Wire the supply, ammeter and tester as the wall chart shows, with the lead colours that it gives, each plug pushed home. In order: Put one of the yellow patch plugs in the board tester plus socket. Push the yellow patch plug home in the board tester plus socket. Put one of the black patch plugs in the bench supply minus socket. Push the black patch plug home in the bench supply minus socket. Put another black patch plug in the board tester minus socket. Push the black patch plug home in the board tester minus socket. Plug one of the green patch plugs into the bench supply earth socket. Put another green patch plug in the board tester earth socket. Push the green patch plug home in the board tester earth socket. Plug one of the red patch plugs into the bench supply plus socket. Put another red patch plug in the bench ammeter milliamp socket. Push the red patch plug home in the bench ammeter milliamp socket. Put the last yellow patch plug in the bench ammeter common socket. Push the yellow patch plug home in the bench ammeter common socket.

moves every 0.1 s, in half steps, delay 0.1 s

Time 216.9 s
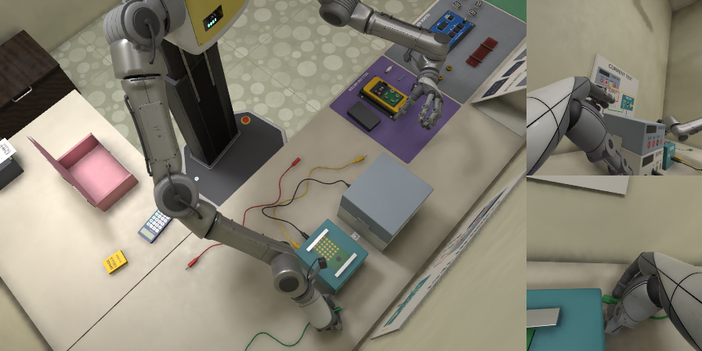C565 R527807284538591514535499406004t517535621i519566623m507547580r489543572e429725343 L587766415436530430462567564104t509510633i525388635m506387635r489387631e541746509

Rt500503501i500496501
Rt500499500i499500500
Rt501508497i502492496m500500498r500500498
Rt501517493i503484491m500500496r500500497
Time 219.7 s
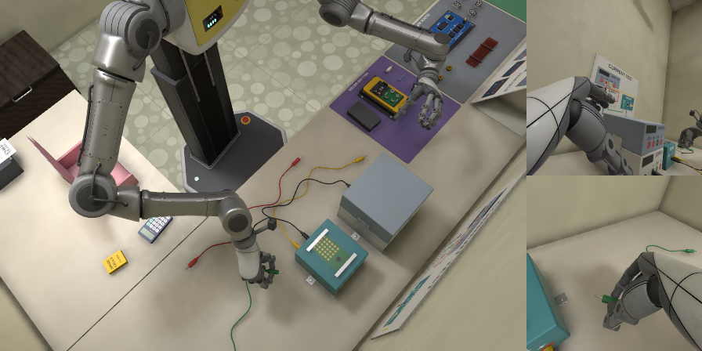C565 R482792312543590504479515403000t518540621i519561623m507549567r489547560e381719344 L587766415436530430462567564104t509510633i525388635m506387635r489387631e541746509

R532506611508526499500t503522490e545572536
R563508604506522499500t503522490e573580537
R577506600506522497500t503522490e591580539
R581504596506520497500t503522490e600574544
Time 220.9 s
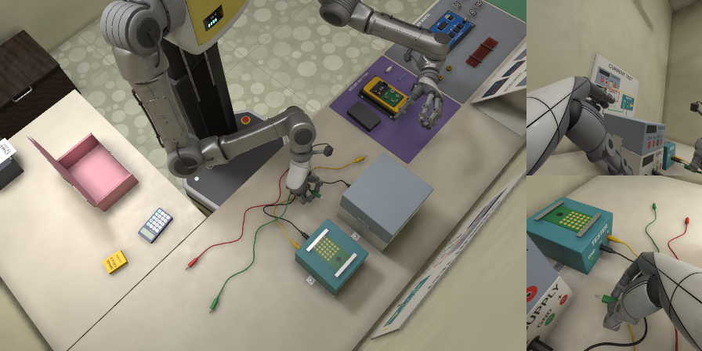C565 R519795370548587493438529427000t518540621i519561623m507549567r489547560e426760390 L587766415436530430462567563104t509510633i525388635m506387635r489387631e541746509

R560520520502510498500t502521491i504479487
R545522492t502522490i505478486
R528518479t502522490
R514512481500500498500t502522490
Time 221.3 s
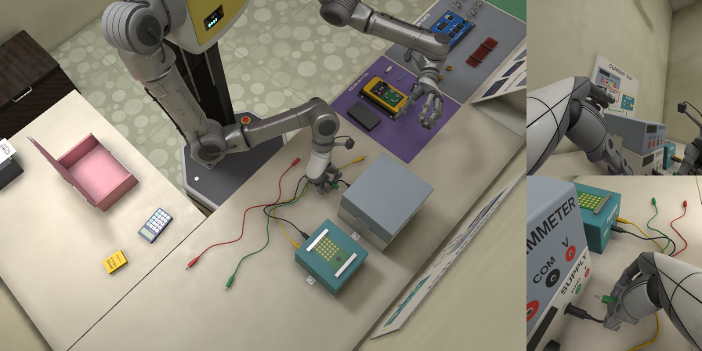C565 R533799376548587491433530432000t518540622i520561623m507549567r489547560e440759397 L587766415436530429462567563104t509510633i525388635m506387635r489387631e541746509

R505504488t502522490
Rt502520491i504480488
Rt501515494i503485492
Rt501509497i502490495m500500499
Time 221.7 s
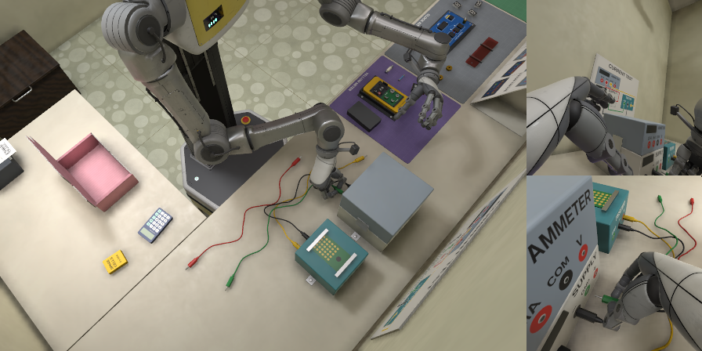C565 R535801373549587491433531432000t518540622i519561623m507549567r489547560e442758396 L587766415436530430462567563104t509510633i525388635m506387635r489387631e541746509

R496498500t501509497
Rt501510497m499500500
Rt501510496m500500501
hold
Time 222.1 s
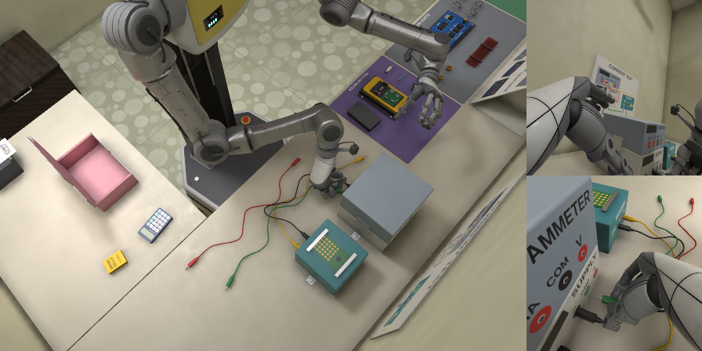C565 R535801373549587491433531432000t518539622i519561623m507549566r489547560e441758396 L587766415436530430462567563104t509510633i525388635m506387635r489387631e541746509

hold
hold
R496498498
hold
hold
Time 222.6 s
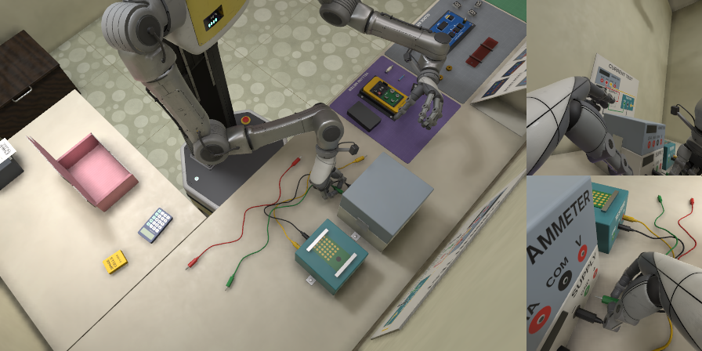C565 R535801373549587491433531432000t518539622i519561623m507549567r489547560e441758396 L587766415436530430462567563104t509510633i525388635m506387635r489387631e541746509

hold
R503498494502508502500e521492494
R509496489504514504500
R511496487t501512496i502489494
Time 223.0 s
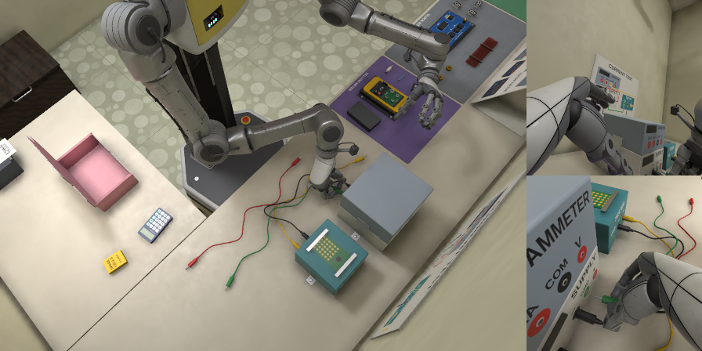C565 R535801373548587491432530433000t518539622i519561623m507549567r489547560e442758396 L587766415436530430462567563104t509510633i525388635m506387635r489387631e541746509

R509496489502504502500t501510497i502490495
R505498492t501510497
R505498492t501510496
R505498492
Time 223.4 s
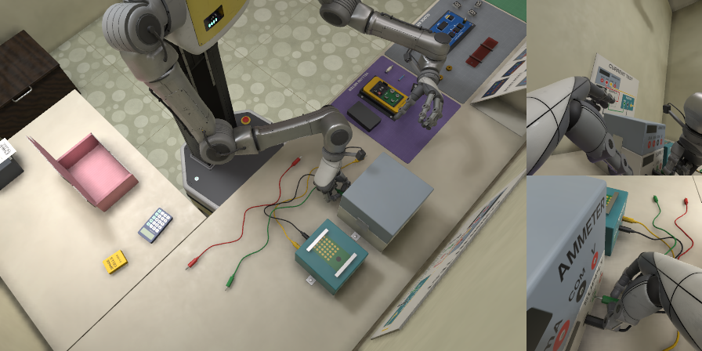C565 R537800370546588490428530437000t518539622i520561624m507549567r489547560e446756395 L587766415436530430462567563104t509510633i525388635m506387635r489387631e541746509

R507496493
R505498494t501513496i501487493
Rt502515494i502485491
Rt502517493i503483490
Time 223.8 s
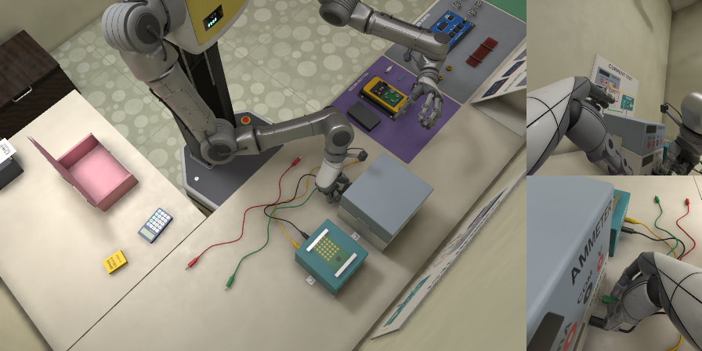C565 R539800369546588490428530437000t518539622i519561623m507549567r489547560e448756395 L587766415436530429462567563104t509510633i525388635m506387635r489387631e541746509

Rt502520492i504481489
R498498498t503523490i504478486
Rt503523490
R500498496t503524489
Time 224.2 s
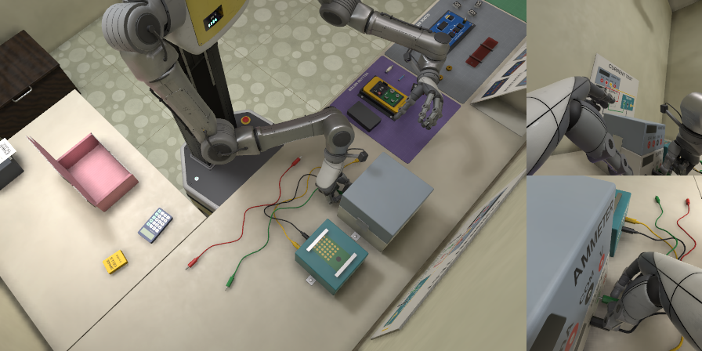C565 R539800369546588490428530437000t518539622i520561623m507549567r489547560e448756395 L587766415436530430462567563104t509510633i525388635m506387635r489387631e541746509

R505498492t503524489
R509498487t503523489
R512498483t503523489
R516498479t503523489
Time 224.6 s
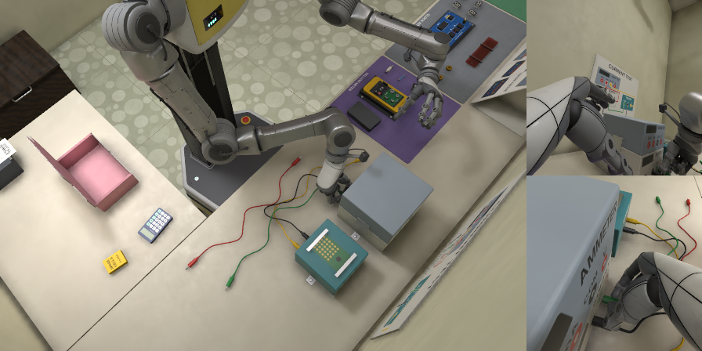C565 R539800369546588490428530437000t518540622i519561623m507549567r489547560e449755395 L587766415436530429462567563104t509510633i525388635m506387635r489387631e541746509

Rt503523489
Rt503523490
Rt503524489
Rt503524489
Rt503524489
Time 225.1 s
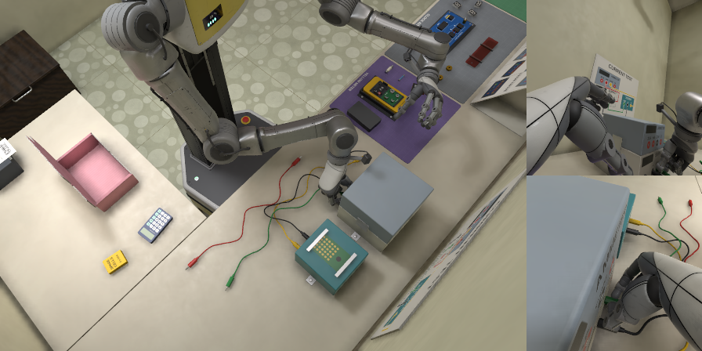C565 R541800367546588490428530437000t518539622i519561622m507549567r489547560e450754394 L587766415436530429462567563104t509510633i525388635m506387635r489387631e541746509

Rt503524489
Rt503524489
R500500496t503524489
R498500500t503524489
R496500502t503524489
R496500504t502518493i504483491
Rt500506498i501494498
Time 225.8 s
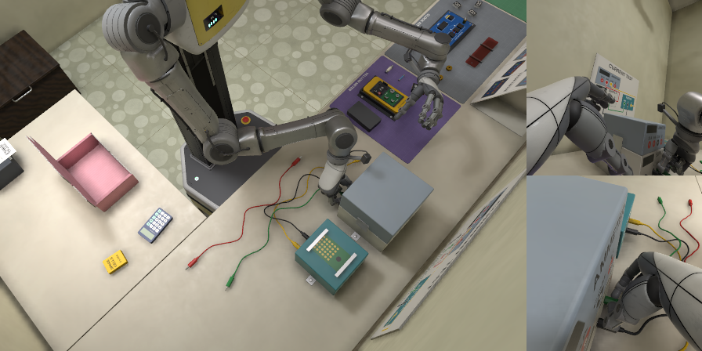C565 R540800367546588490428530437000t518539622i519560622m507549567r489547560e449755394 L587766415436530430462567564104t509510633i525388635m506387635r489387631e541746509

Rt500499500i500501500
R498500500
R498500500t500499500
Ri500500499
Rt500497500i500502500
Rt499494500i499507500m500499504r500499503
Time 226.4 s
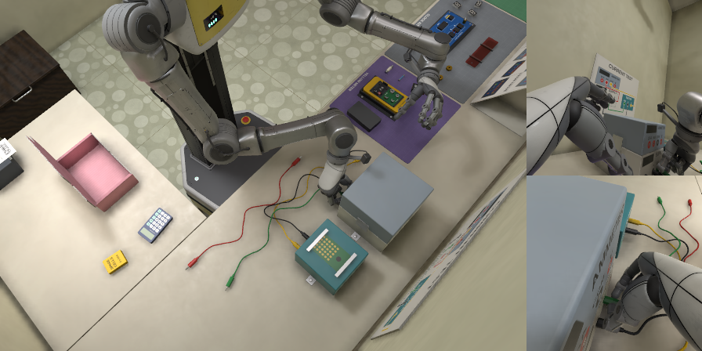C565 R540800368546588490428530437002t517537622i519563623m507549567r489547560e449755395 L587766415436530430462567563104t509510633i525388635m506387635r489387631e541746509

Rt499493500i499509501m500498507r500497506
Rt499496500i499505501m500498508r500497508
R498494500t500499500m500499507r500498507
R494480503m500500505r500500505
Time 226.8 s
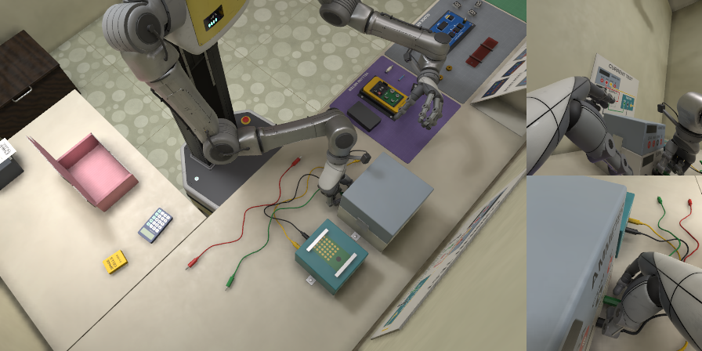C565 R540800368546588490428530437012t516531622i518571623m507547574r489544566e449755395 L587766415436530430462567563104t509510633i525388635m506387635r489387631e541746509

R489462507t500501500i500499500m500500504r500500503
R478458516t500503500i500497499m500500502r500500501e492502497
R472464523t500501500i500499500r500500501e486506501
R478478518
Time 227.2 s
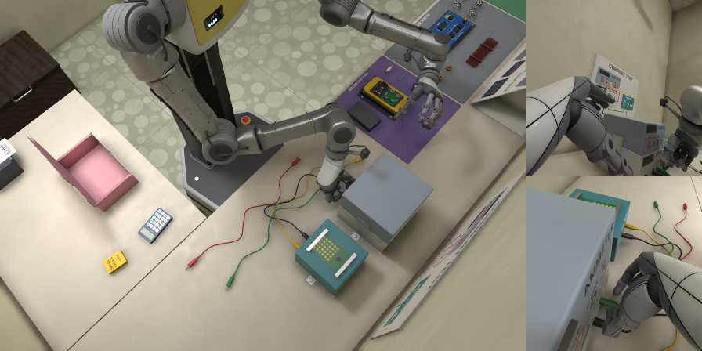C565 R538794369546588490428530437010t517532622i518570623m507546580r489544571e448755395 L587766415436530430462567563104t509510633i525388635m506387635r489387631e541746509

hold
R498498502
hold
R494498497500496500500
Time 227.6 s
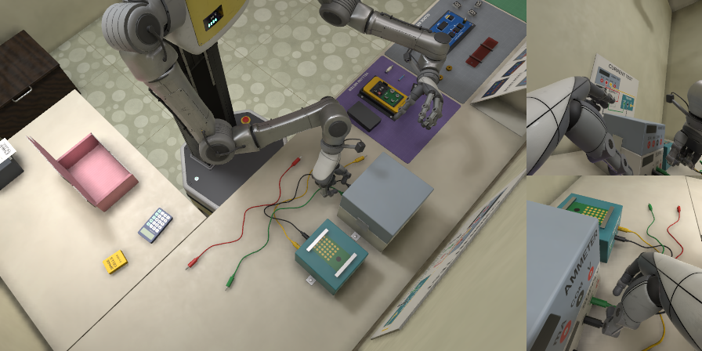C565 R536792372546588490428530437009t517532622i518569624m507546580r489544571e446756395 L587766415436530430462567563104t509510633i525388635m506387635r489387631e541746509

R474490479501482506500
R450480459505464514500
R437476448504454518500e443490424
R435478446504452520500e441484420
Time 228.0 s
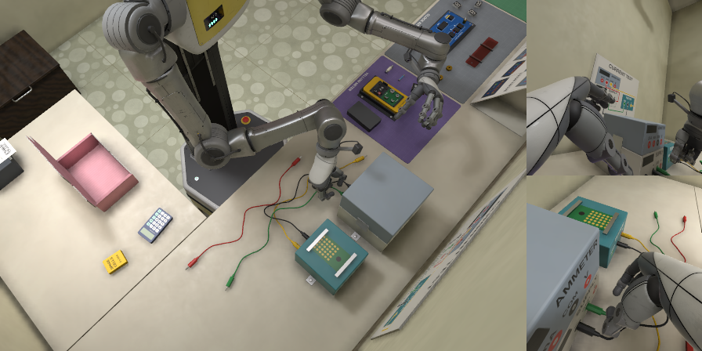C565 R531790368542590496435528429009t517532622i518569624m507546580r489544571e441756390 L587766415436530430462567563104t509510633i525388635m506387635r489387631e541747509

R437480448502452520500e441478422
R437482448502454520500e441474426
R437484448500454520500e440470428
R435486446498454520500e438466430
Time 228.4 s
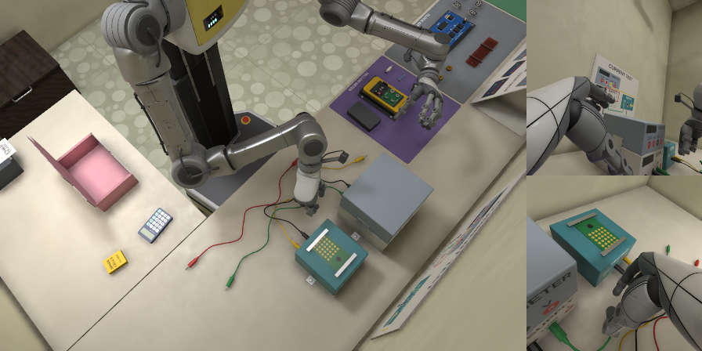C565 R518786358528596510460521411009t517532622i518569624m507546580r489544571e428753374 L587766415436530430462567563104t509510633i525388635m506387635r489387631e541746509

R435492448494454520500e436460432
R435494448492454519500
R435496448490454519500
R435496448490454519500
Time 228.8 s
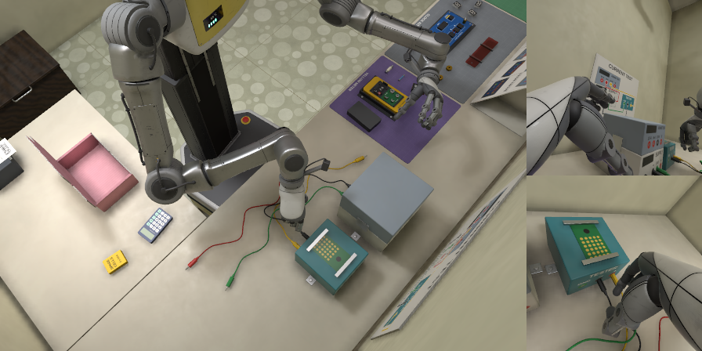C565 R504785347509599513489514402009t517532622i518569624m507546580r489544571e414745360 L587766415436530430462567564104t509510633i525388635m506387635r489387631e541746509

R435498448490454519500
R432500449490454519500e432438449
R432500451490454519500
R432498449490454519500
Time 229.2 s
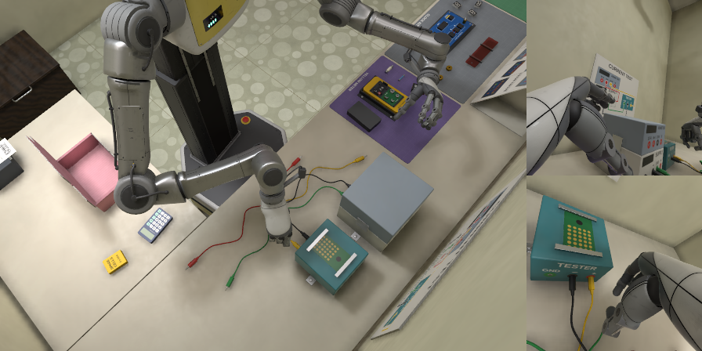C565 R489785336492600506521507402009t517532622i518569624m507546580r489544571e399734350 L587766415436530430462567564104t509510633i525388635m506387635r489387631e541746509

R434500450488454517500
R434504450487454515500
R432510451485454515500e435432482
R430514451483456512500e439434486
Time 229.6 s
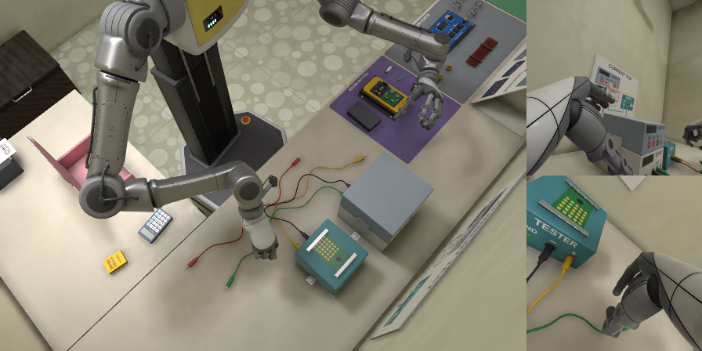C565 R475785324479597492551504414009t517532622i518569624m507546580r489544571e385720343 L587766415436530430462567564104t509510633i525388635m506387635r489387631e541747509

R430520451481456510500
R434522454481454508500
R438520456483458506500
R443518463484464504500
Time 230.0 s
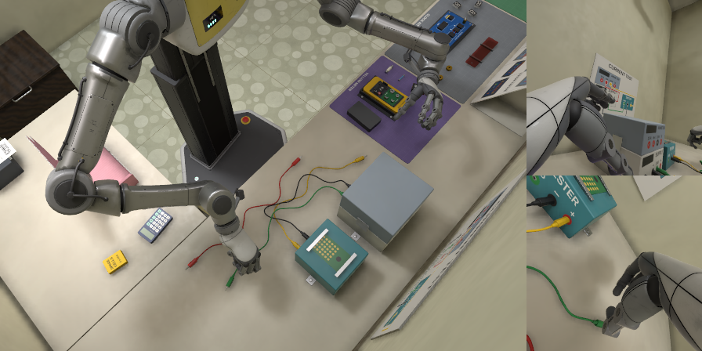C565 R461789313476593472576500435009t517532622i518569624m507546580r489544571e372707342 L587766414436530430462567564104t509510633i525388635m506387635r489387631e541747509

R460514474488474503500
R477508486494484501500
R492502495
hold
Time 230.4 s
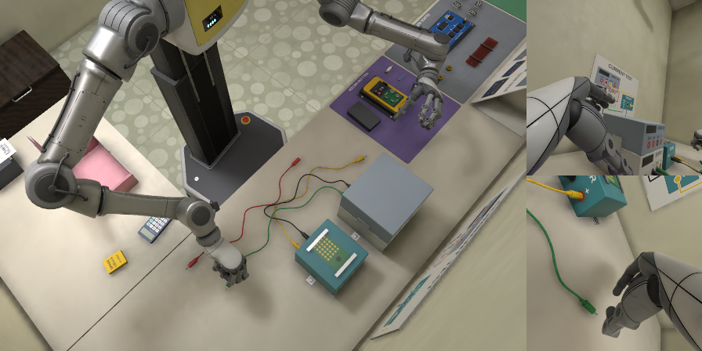C565 R453792306480589460588498452009t517532622i518569624m507546580r489544571e365702343 L587766415436530430462567564104t509510633i525388635m506387635r489387631e541746509

R500498502
hold
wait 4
R502496504
hold
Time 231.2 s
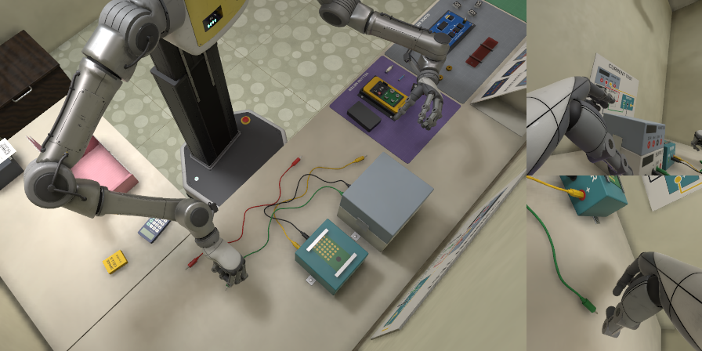C565 R453792306481589460588497452009t517532622i518569624m507546580r489544571e364702344 L587766414436530430462567564104t509510633i525388635m506387635r489387631e541746509

hold
hold
R500532502498498502500
R498562504498496502500
R498564504498496500500e515548515
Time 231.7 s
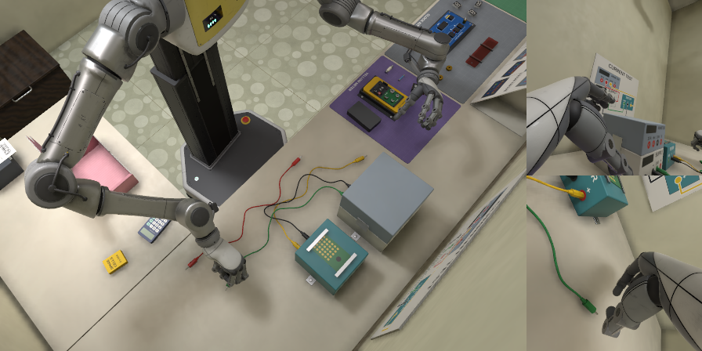C565 R453794306481589459588498453009t517532622i518569624m507546580r489544571e365704344 L587766415436530430462567564104t509510633i525388635m506387635r489387631e541746509

R498544502
R500532504
R498526504
R500516504
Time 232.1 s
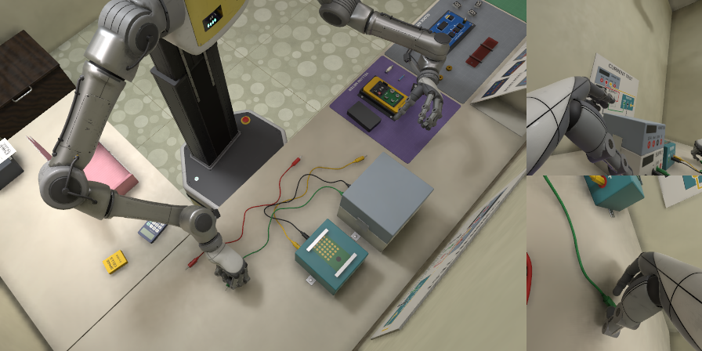C565 R453806306481589458589497454009t517532622i518569624m507546580r489544571e367712347 L587766414436530430462567564104t509510633i525388635m506387635r489387631e541746509

hold
Rt500503501i500497501
Rt500504501i500496501
R498506502i501496500
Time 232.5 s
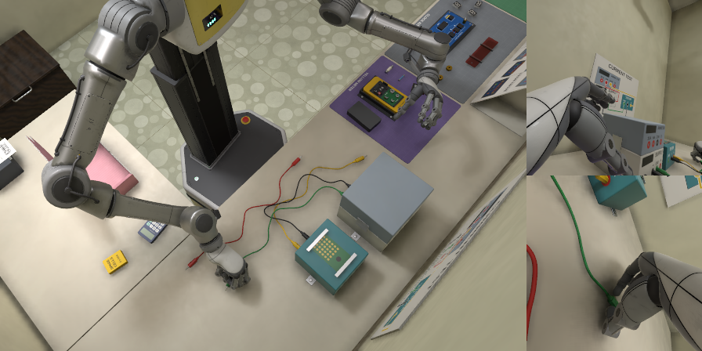C565 R453807306481589458589497454009t517532622i518569623m507546580r489544571e367713348 L587766415436530430462567564104t509510633i525388635m506387635r489387631e541746509

Rt501505500i501495500
Rt501505500i501495500
Ri501495500
Rt501505500i501495500
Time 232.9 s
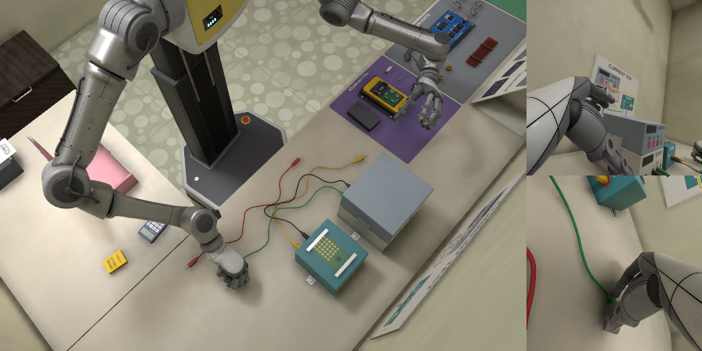C565 R453807306482589458589497454002t517537622i519565624m507546580r489544571e367713348 L587766415436530430462567564104t509510633i525388635m506387635r489387631e541746509

Rt500501500i500499500
Rt501509497i502491496m500501499r500500498
Rt502518492i504482490m500500497r500500497
Rt503524489i505477486m500500496r500500497
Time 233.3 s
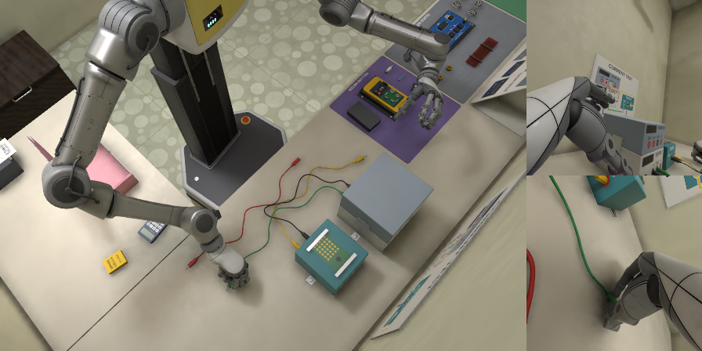C565 R453807306482589458589496454000t518539622i519564623m507547580r489544571e367713348 L587766415436530430462567564104t509510633i525388635m506387635r489387631e541746509

Rt502523489r500500497
Rt503523489i505478487m500500497r500500497
Rt502523489m500500497r500500497
Rt502523489m500500497r500501497
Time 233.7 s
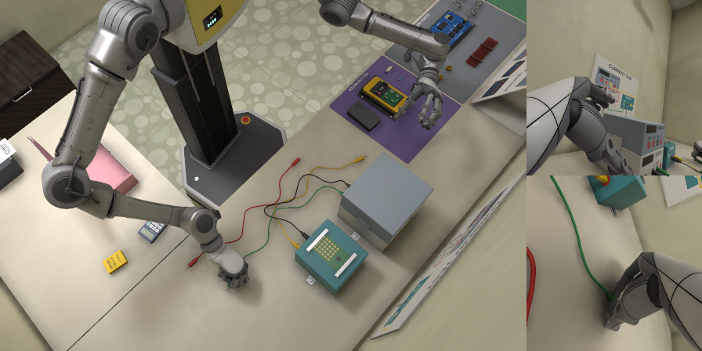C565 R453807306482589458589497454000t518540622i519563623m507547575r489544567e367713348 L587766415436530430462567564104t509510633i525388635m506387635r489387631e541746509

Rt502523489m500500497r500501497
Rt502523489m500500497r500501497
Rt502523489m500500497r500501497
Rt502523489m500501497
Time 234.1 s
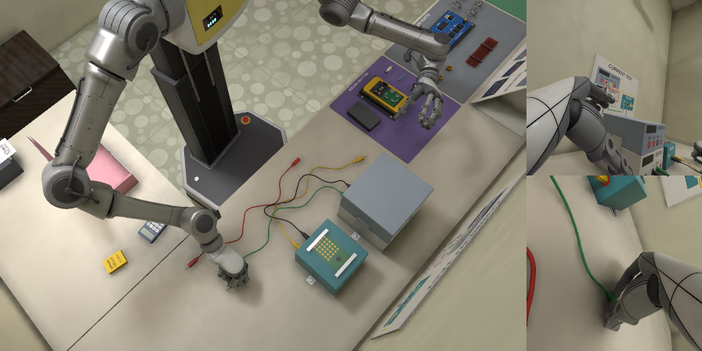C565 R453807306482589458589497454000t518540621i519563623m507547571r489545563e367713348 L587766415436530430462567564104t509510633i525388635m506387635r489387631e541746509

R497492506t502523489r500501498
R501470506500498502500t502523489r500501499
R520448518500486504500t502522490i504481489m500501499
R548440547501468506500t502516494i503486493m500501498r500501499
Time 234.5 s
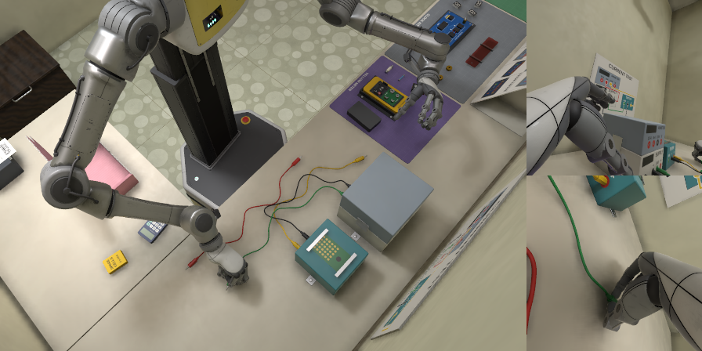C565 R453805306481589458589497455000t518539622i519562623m507548568r489546560e367712347 L587766414436530430462567564104t509510633i525388635m506387635r489387631e541746509

R570446573501454510500t501511496i502491496
R579462584501448512500t501513495i502488495e543476466
R582476588501446512500t501515494i501486493m500500501e556486465
R586490590501444512500t501518492i502484491r500500501e565498468
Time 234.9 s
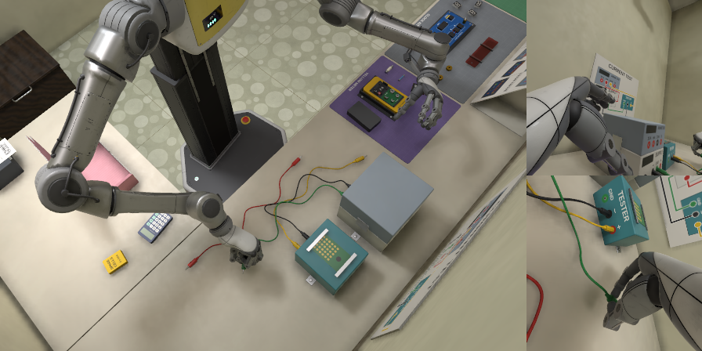C565 R466795318488588454598503482000t518540622i520563623m507549567r489547559e371705341 L587766415436530430462567564104t509510633i525388635m506387635r489387631e541746509

R588498593501444512500t502520490i504482489
R588500593501446512500t502523489i504480488
R586502590501446512500t503524488i505479487
R586502586499446512500t503524488
